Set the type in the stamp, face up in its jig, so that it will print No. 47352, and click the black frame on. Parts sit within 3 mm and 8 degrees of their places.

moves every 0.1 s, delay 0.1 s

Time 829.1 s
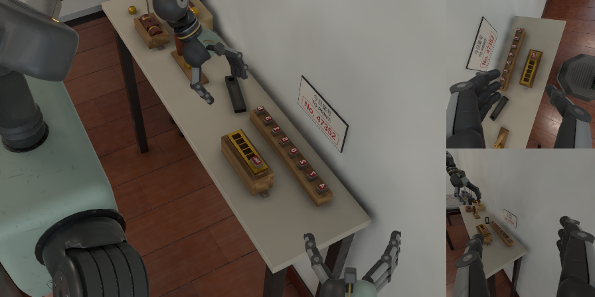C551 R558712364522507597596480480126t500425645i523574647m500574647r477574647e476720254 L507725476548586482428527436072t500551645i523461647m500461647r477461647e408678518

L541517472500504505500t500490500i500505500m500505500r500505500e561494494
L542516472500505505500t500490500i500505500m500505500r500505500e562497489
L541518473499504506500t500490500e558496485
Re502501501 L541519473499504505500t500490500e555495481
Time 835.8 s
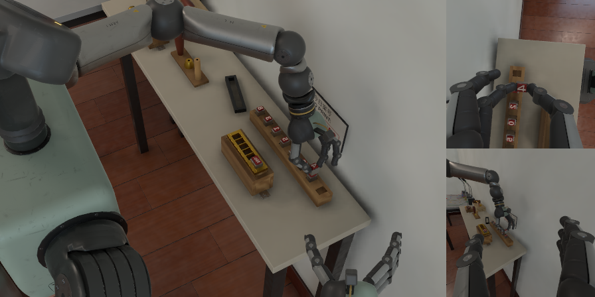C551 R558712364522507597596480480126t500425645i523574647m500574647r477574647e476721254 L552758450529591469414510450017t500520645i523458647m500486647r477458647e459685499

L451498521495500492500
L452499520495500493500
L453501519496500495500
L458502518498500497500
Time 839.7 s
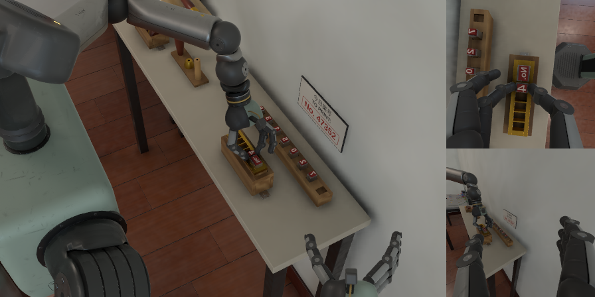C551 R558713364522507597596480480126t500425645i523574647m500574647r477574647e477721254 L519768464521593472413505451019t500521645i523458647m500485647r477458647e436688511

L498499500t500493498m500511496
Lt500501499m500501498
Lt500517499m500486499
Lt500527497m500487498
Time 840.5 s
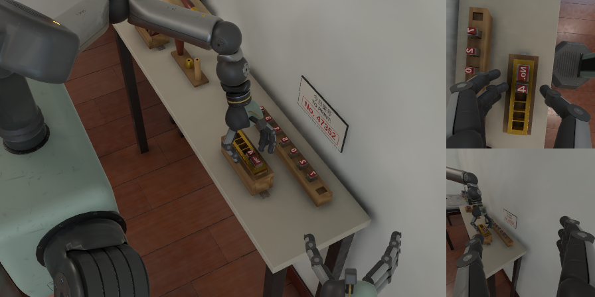C551 R558712364522507597596480480126t500425645i523574647m500574647r477574647e477721254 L519768464521593472413505451056t500543643i523458647m500470645r477458647e436688511

Lt500493501
hold
hold
hold
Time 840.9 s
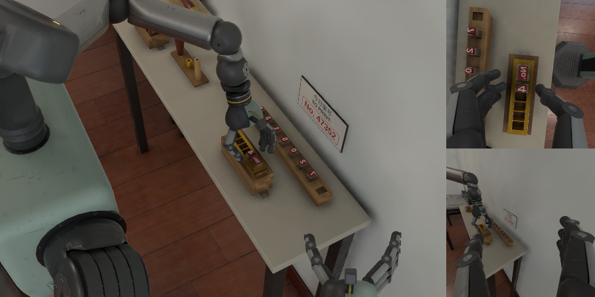C551 R558712364522507597596480480126t500425645i523574647m500574647r477574647e477721254 L519768464521593472413505451048t500534645i523458647m500468646r477458647e436688511

L499488500
L503478499
L518480496
L534489491
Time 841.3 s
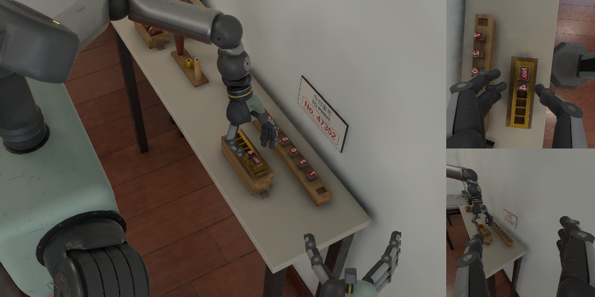C551 R558712364522507597596480480126t500425645i523574647m500574647r477574647e477721254 L522761464522593472413505451047t500533645i523458647m500468646r477458647e439686510

L544498489
L546506488e545498475
L546509488501500500500
L545510488
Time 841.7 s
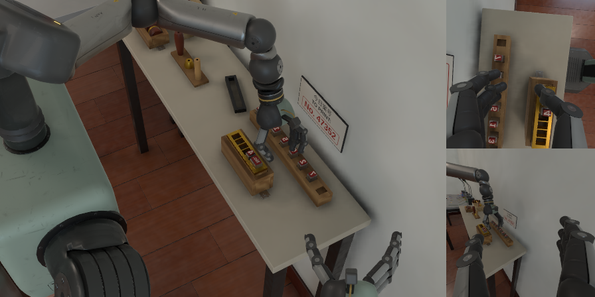C551 R558713364522507597596480480126t500425645i523574647m500574647r477574647e477721254 L540762459521594471413504451047t500533645i523458647m500468646r477458647e453685503

L539516490
L533521492
L520523495501500499500
L508523498
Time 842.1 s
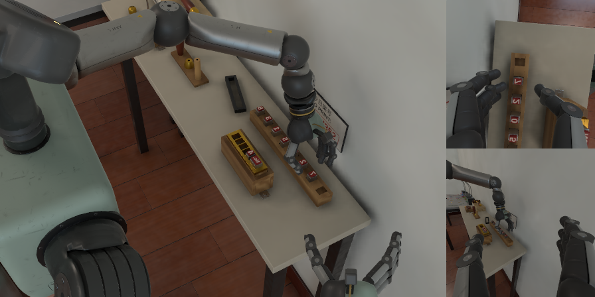C551 R558713364522507597596480480126t500425645i523574647m500574647r477574647e476721254 L557772454520594472413504452047t500533645i523458647m500468646r477458647e471688486

L501517500
L498510501
L498505501
L499502500
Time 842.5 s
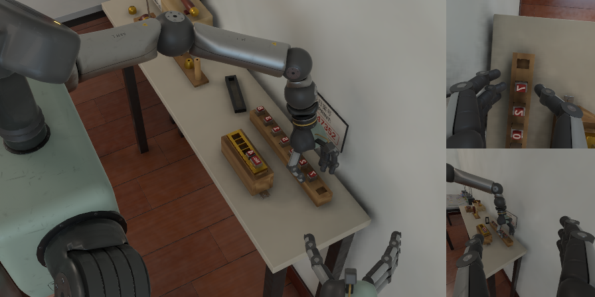C551 R558712364522507597596480480126t500425645i523574647m500574647r477574647e476721254 L558777454521594472413505451047t500533645i523458647m500468646r477458647e472691484

hold
hold
hold
hold
hold
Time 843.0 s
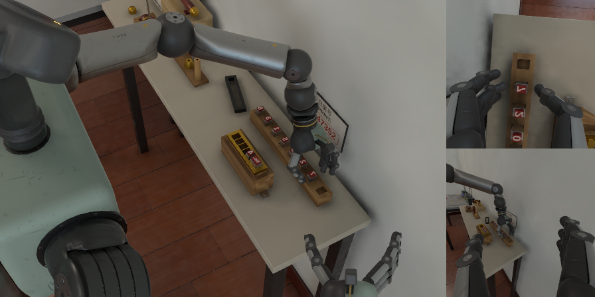C551 R558713364522507597596480480126t500425645i523574647m500574647r477574647e476721254 L558777454521594472413505451047t500533645i523458647m500468646r477458647e472691484

hold
L498499501
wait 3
Lt500486500m500516501
hold
Lm500516500
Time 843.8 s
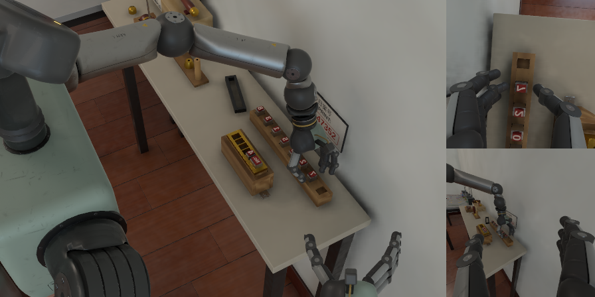C551 R558712364522507597596480480126t500425645i523574647m500574647r477574647e476721254 L558777454521594472413505451035t500528645i523458647m500475647r477458647e472691484

hold
hold
Lt500497500m500506498
Lt500495500m500508497
Lt500494499m500510496
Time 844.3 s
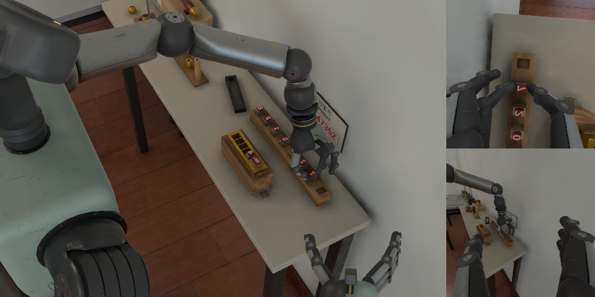C551 R558712364522507597596480480126t500425645i523574647m500574647r477574647e476721254 L558777454521594472413505451019t500521645i523458647m500484647r477458647e472691484

Lt500493499m500512496
Lt500492498m500513495
Lt500492497m500515495
hold
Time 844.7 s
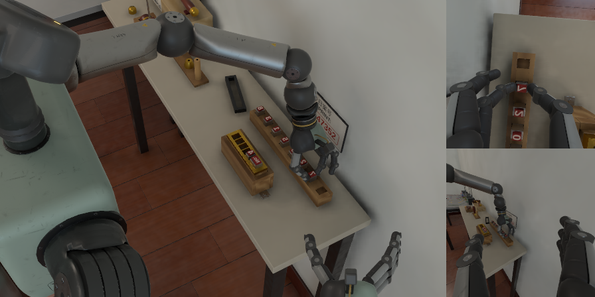C551 R558713364522507597596480480126t500425645i523574647m500574647r477574647e476721254 L558777454521594472413505451017t500520646i523458647m500485647r477458647e472691484

L498498500
L498492500
L498484501
L495472502499500499500
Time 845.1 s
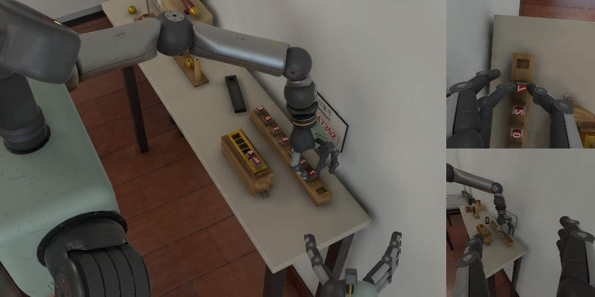C551 R558713364522507597596480480126t500425645i523574647m500574647r477574647e476721254 L558775454521594472413505451017t500521645i523458647m500486647r477458647e472691485

L490463503e490481515
L479464507497500496500
L467470511496500493500
L458481515495499493500
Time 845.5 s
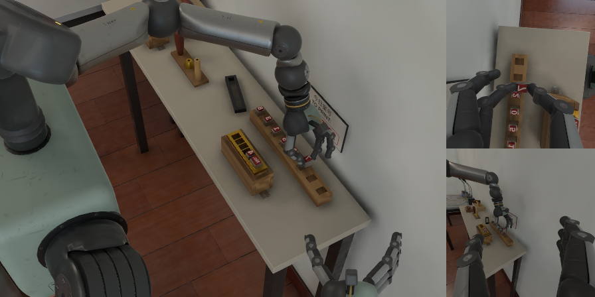C551 R558713364522507597596480480126t500425645i523574647m500574647r477574647e476721254 L552761456525592470413508451017t500521645i523458647m500486647r477458647e465685493

L453490516495499493500
L451497515495500492500
L452499515495500492500
L455501514496500495500
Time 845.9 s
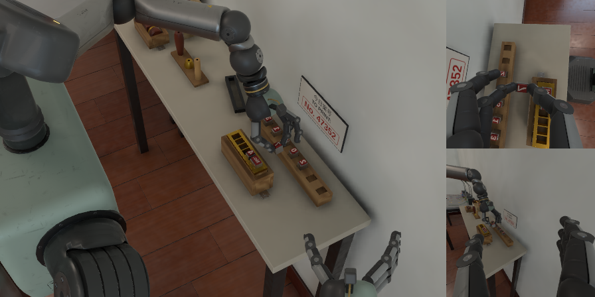C551 R558712364522507597596480480126t500425645i523574647m500574647r477574647e476721254 L532757463536586465415515450017t500521645i523458647m500486647r477458647e440688510

L461503512498500498500e457498511
L470508510499500499500e470498506
L479511507e480501503
L489511503
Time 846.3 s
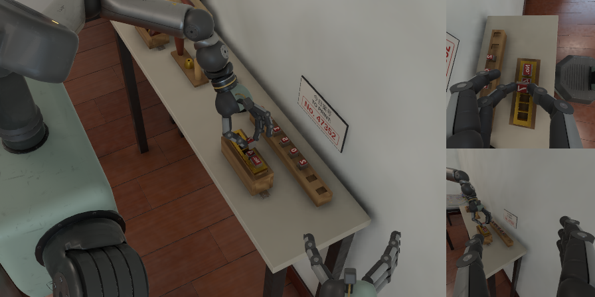C551 R558712364522507597596480480126t500425645i523574647m500574647r477574647e477721254 L517760469540584463416517449017t500521645i523458647m500486647r477458647e419688516

L496509501
L499505500
L499502499
hold
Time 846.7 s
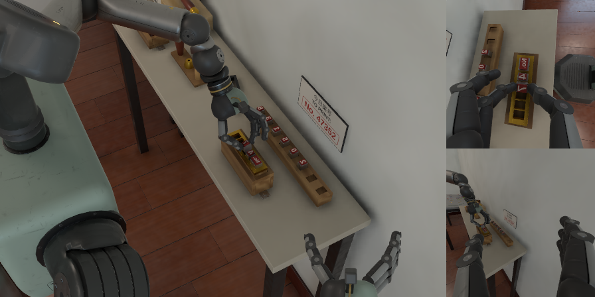C551 R558712364522507597596480480126t500425645i523574647m500574647r477574647e477721254 L515763469540584462416517449017t500521645i523458647m500486647r477458647e416690516

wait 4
L500500500
hold
hold
hold
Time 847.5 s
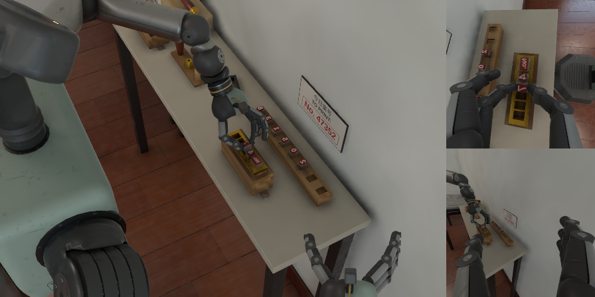C551 R558712364522507597596480480126t500425645i523574647m500574647r477574647e477721254 L516763469540584462416517449017t500521645i523458647m500486647r477458647e417690516

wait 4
L499500501
L499501501
hold
L499502500500501500500
L499503500
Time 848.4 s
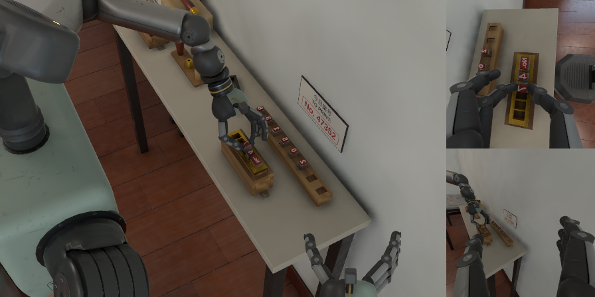C551 R558712364522507597596480480126t500425645i523574647m500574647r477574647e477721254 L516764469539584462415517449017t500521645i523458647m500486647r477458647e417690516

L498503500
L497502500
L498502500501500502500
L501502499504501507500
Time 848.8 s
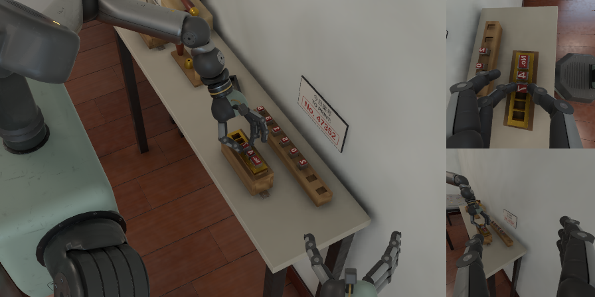C551 R558712364522507597596480480126t500425645i523574647m500574647r477574647e477721254 L515766470539584462415517450017t500521645i523458647m500486647r477458647e416690516

L503503497506501512500t500499499m500502499
L503503497507501513500t500498499m500503498
L503502497507501512500t500497499m500504497
L501500499504500507500t500495498m500506496
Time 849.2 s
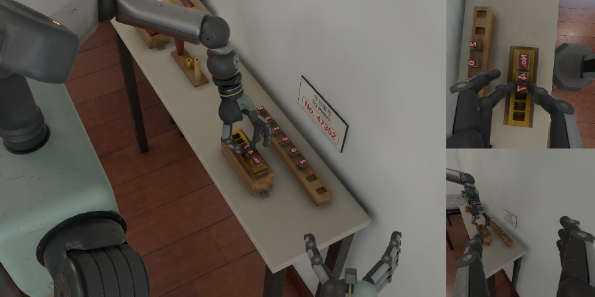C551 R558713364522507597596480480126t500425645i523574647m500574647r477574647e477721254 L517768469522593470412505452019t500521645i523458647m500485647r477458647e432689513

Lt500494498m500508496
L498499500t500493498m500510497
hold
Lt500514500m500487500
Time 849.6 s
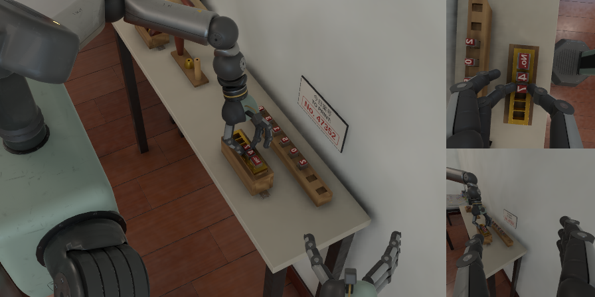C551 R558712364522507597596480480126t500425645i523574647m500574647r477574647e477721254 L517767469520594471413504452018t500520645i523458647m500485646r477458647e433689512

Lt500524499m500487498
Lt500529497m500489497
Lt500511499m500487499
Lt500497500m500493501
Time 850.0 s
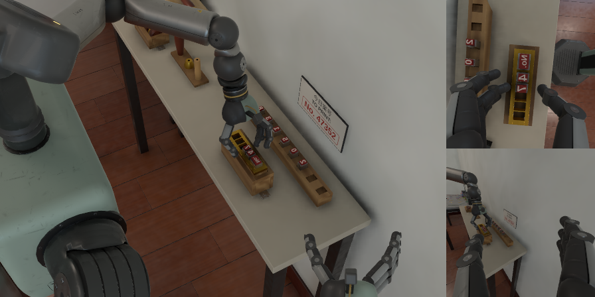C551 R558713364522507597596480480126t500425645i523574647m500574647r477574647e477721254 L517767469520594471413504452051t500542644i523458647m500474644r477458647e433689512

Lt500490501m500496502
Lt500491501m500500502
Lm500501501
hold
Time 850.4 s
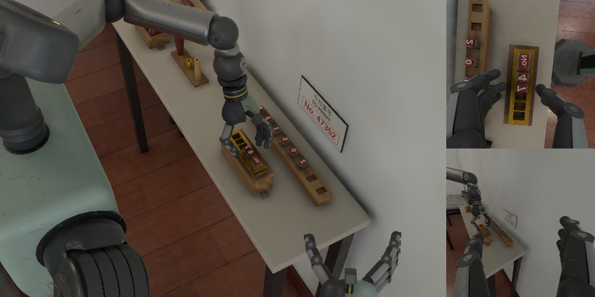C551 R558712364522507597596480480126t500425645i523574647m500574647r477574647e477721254 L517767469520594471413504452049t500535645i523458647m500468646r477458647e433689512

hold
hold
L500486502
L502475506
L509481522
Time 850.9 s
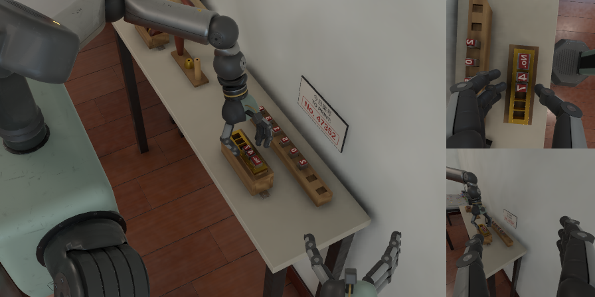C551 R558712364522507597596480480126t500425645i523574647m500574647r477574647e477721254 L517765469521594471413504452047t500533645i523458647m500468646r477458647e433688512

L516494540501500500500
L520504548e517491496
L521510549501500501500e522494492
L521514548502500500500e524500489
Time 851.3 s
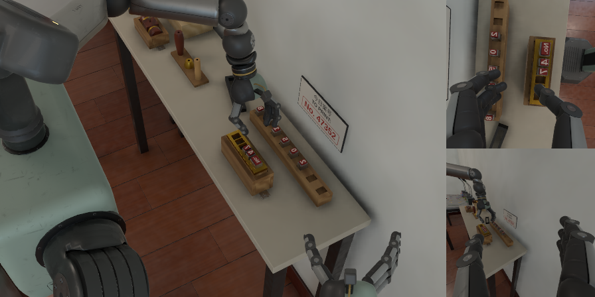C551 R558712364522507597596480480126t500425645i523574647m500574647r477574647e477721254 L523762483520594472412504452047t500533645i523458647m500468646r477458647e437684512

L517519543e526503488
L512524531
L506527518
L502523508
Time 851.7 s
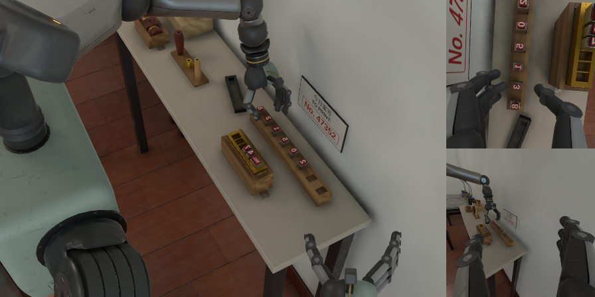C551 R558713364522507597596480480126t500425645i523574647m500574647r477574647e476721254 L532770501520594473412504452047t500533645i523458647m500468646r477458647e447685507

L499515502
L499506500
L499503500
hold
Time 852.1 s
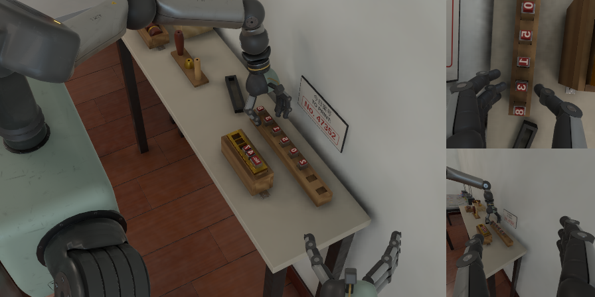C551 R558712364522507597596480480126t500425645i523574647m500574647r477574647e476721254 L533777504520594473412505452047t500533645i523458647m500468646r477458647e450688505

hold
hold
Lt500487500m500516501
hold
